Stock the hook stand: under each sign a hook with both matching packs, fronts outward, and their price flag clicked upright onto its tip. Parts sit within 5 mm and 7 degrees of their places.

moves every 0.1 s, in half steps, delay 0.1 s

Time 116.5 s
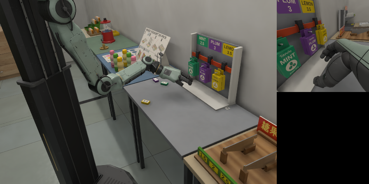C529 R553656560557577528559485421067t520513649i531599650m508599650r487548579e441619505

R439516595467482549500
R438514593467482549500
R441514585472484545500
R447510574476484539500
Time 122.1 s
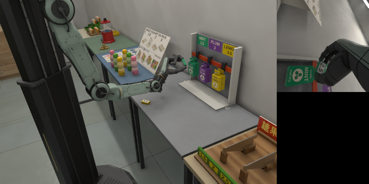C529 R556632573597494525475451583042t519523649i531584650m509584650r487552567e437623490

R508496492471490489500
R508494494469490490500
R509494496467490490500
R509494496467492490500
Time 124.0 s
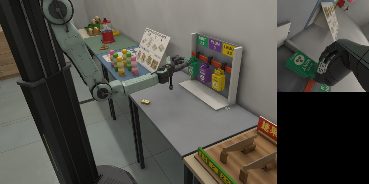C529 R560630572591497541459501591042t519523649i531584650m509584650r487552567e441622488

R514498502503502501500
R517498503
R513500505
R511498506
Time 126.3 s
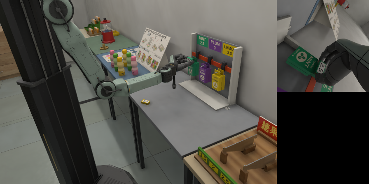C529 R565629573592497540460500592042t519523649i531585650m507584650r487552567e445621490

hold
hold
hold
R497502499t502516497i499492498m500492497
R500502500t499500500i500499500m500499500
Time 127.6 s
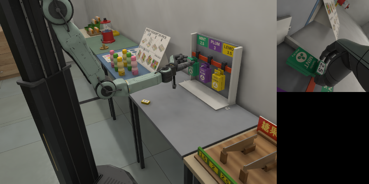C529 R565630573592497540460500592059t519516649i531593650m508594651r487550572e446621490

Rt500502500m501500499r500499506
Rr500500504
R489500494t500498500i500503500m500503500
R468500486t500495500i500505500m500505500r500500502
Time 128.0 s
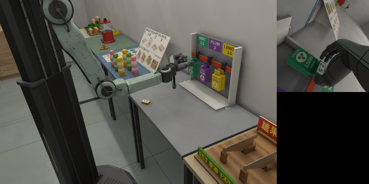C529 R565630573592497540460500592057t519518649i531594650m508594650r487549578e446621490

R454504485498498505500t500496500i500505500
R448510497495496513500
R450518511493494523500
R459528525490494533500
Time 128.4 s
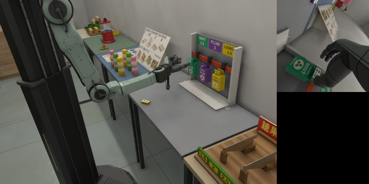C529 R555632572591505542458500591066t519514649i531599650m508599650r487549580e438623487

R464532531488494536500
R463530536485492540500
R464530538484494542500
R463530540483496545500
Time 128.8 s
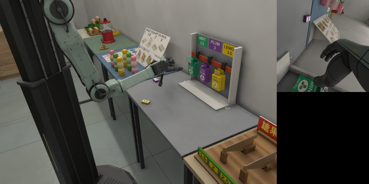C529 R545641580581538544454496589066t519514649i531599650m508599650r487549580e438623490

R460532544480498548500
R458534549477500552500
R454534553474500555500
R449534558471500559500
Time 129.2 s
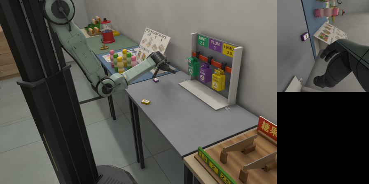C529 R535650591560573534456494590066t519514649i531599650m508599650r487549580e447619498

R447534558469504559500
R447534558469506559500
R450532555471504554500
R452526550474504549500
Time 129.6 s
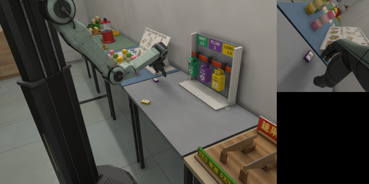C529 R522659603523597513461497592066t519514649i531599650m508599650r487549580e459609514

R460518538478504538500
R470512526484504529500
R483508512492502517500
R495502502
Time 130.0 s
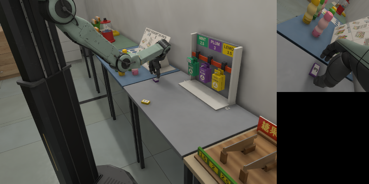C529 R514663608500600500464500593066t519514649i531599650m508599650r487549580e466601524

hold
R500498500
hold
hold
R502514499500502500500
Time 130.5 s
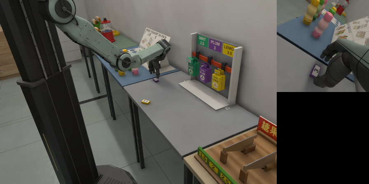C529 R514663608500600500464500593066t519514649i531599650m508599650r487549580e466601524

R502530499t500503500i500498500m500498500
R500536500t500506500i500495500m500495500
R500534500m500495500
R500528500t500504500i500495500m500495500
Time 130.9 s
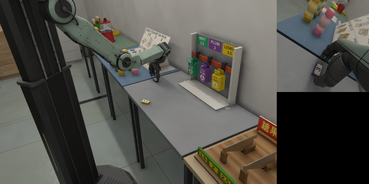C529 R514669608500600500465500594059t519517649i531596650m508596650r487549580e467600524

R500520500t500504500i500495500m500495500
Ri500494500m500495500
Rt500504500i500494500m500495500
Rt500504500i500494500m500495500
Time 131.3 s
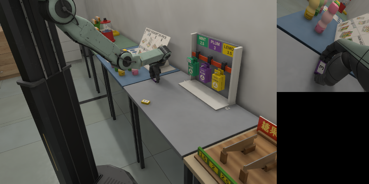C529 R514672608500600500465500594049t520522649i531589650m508590650r487549580e467600525

Rt500504500i500494500m500495500
Rt500501500i500499500m500499500
Rt501513497i499495498m500496498r500500498
Rt502525494i498490497m500491496r500500496
Rt503532491i498485496m499486495
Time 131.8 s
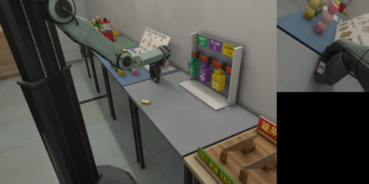C529 R514672608500600500465500594044t520524649i531586650m508587650r487549579e467600525

R500490500t502529493r500500496
R499470498t502529492i499483496m499485495r500500497
R508458492507506501500r500500497
R522460480520514506500t503530492m500486496r500501497
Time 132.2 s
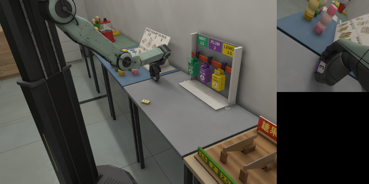C529 R514669608500600500465500594042t519525648i531586650m508586649r487549574e467600524

R534466468533522511500
R543472459541530514500r500501497
R546476456547534517500
R545478454549534516500r500501497
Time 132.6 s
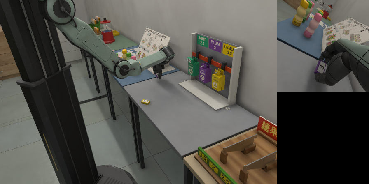C529 R522661602494596527485472595042t519525648i531586650m508586649r487550570e463610508

R544480452548536514500
R542480451548538514500
R540480452549538516500r500501499
R540480452549538516500
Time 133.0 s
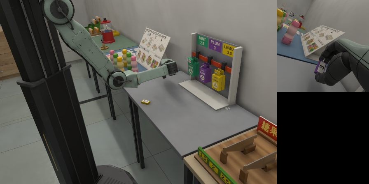C529 R531655593497579561514440579042t519525648i531586650m508586649r487551568e456616496

R538482453546538515500
R535482456543538514500
R533480457541538514500
R532480458539536513500
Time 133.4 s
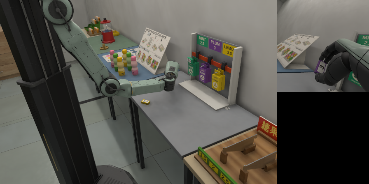C529 R539649584510554583539421547042t519525648i531586650m508586649r487552568e448620491

R531482460537534514500
R531482462537534514500
R530482463534532513500
R527482466532532514500
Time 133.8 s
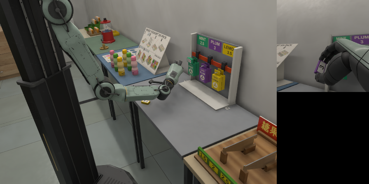C529 R547643575528532591556418512042t519525648i531586650m508586649r487552567e443622489

R525484467531530515500
R525482467528528514500
R525482467528528514500
R525484467528526514500
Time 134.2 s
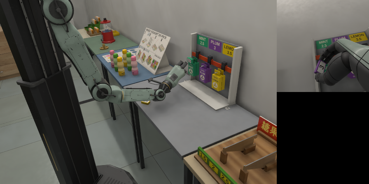C529 R553638568545515588563425481042t519525648i531586650m508586649r487552568e439623489

R525484467526524515500
R523486468527524516500
R520488471527524516500
R520490471526526515500
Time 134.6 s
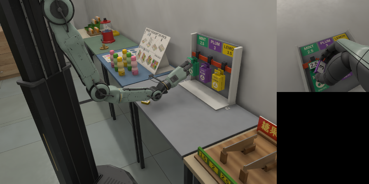C529 R559634560559503581565439455042t519525648i531586650m508586649r487552567e437623489

R518494470526526515500
R515496474527524516500
R515496474527524516500
R515496476527524516500
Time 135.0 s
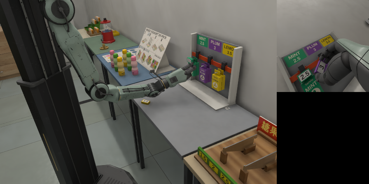C529 R563632553573495568561458432042t519525648i531586650m508586649r487552567e436623491

R518496477525524517500
R519496479526524519500
R522494480527526521500
R524494481527526521500
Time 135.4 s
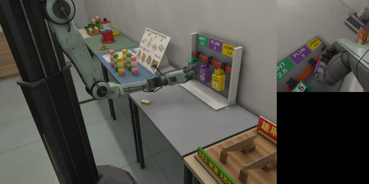C529 R567631547585493552551481416042t519525648i531586650m508586649r487552567e438622494

R523494488521520519500
R520494491515516515500
R511496495509508509500
R504498498503502503500
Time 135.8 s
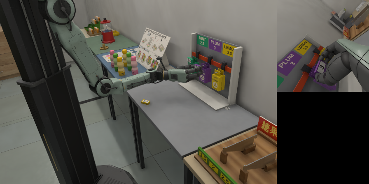C529 R572630544592497539539500408042t519525648i531586650m508586649r487552567e441621498

hold
hold
R507498506501500502500
R513498510
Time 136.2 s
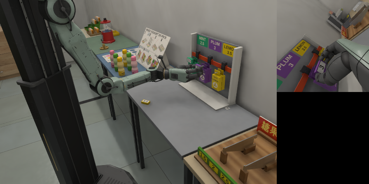C529 R572630544592498539539501408042t519525648i531586650m508586649r487552567e442620498

R515498509501500502500
R513500505
R511500504
R508500503
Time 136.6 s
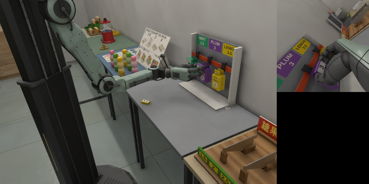C529 R576630545592498539539502408042t519525648i531586650m508586649r487552567e445619500

R505500502
hold
hold
hold
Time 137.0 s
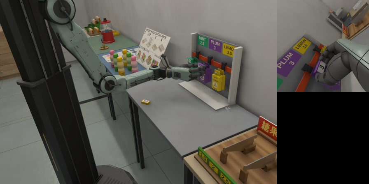C529 R577630546592498539539502408042t519525648i531586650m508586649r487552567e445619501

hold
R505498502
R511498506
R513500505t504530492
R513500505
hold
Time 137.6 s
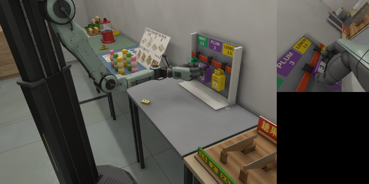C529 R578630546592498539539502408042t519525648i531585650m508586649r487552567e447618502

hold
R505500502
R497498499
R495500498
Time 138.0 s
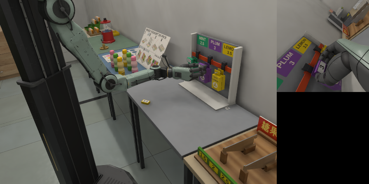C529 R578630546592498539539502408042t520525648i531585650m508586649r487552567e446619501

R492500497
hold
hold
hold
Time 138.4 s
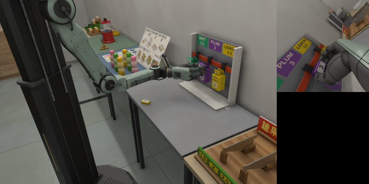C529 R577629546592498539539502408042t520525649i531586650m508586649r487552567e446619501

hold
hold
R497502499t501516497i499492499m499493498
R500502500t499500500i500499500m500499500
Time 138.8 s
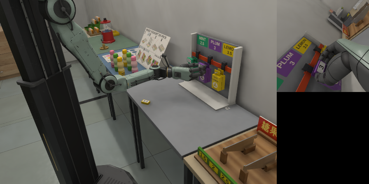C529 R577630546592498539539502408042t520525649i531586650m508586649r487552567e446619501

R500500500t500499500i500501500m500501500
hold
Rt501500500i500501500m500501500
Ri500501500m500501500
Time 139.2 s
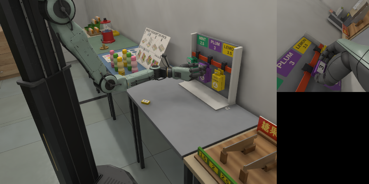C529 R577630546592498539539502408046t520522649i531588650m508588650r487552567e446619501

Rt500495500i500505500m500505500r500500501
Rt499494500i500507500m500507500r500498505
Rt499496500i499505500m500505500r500497508
Rr500497508
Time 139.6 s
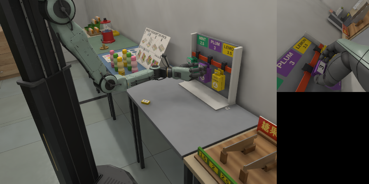C529 R577630546592498539539502408058t520517649i531594650m508594650r487549572e446619501

Rt500501500r500499506
Rr500500504
R502500499
R501500497
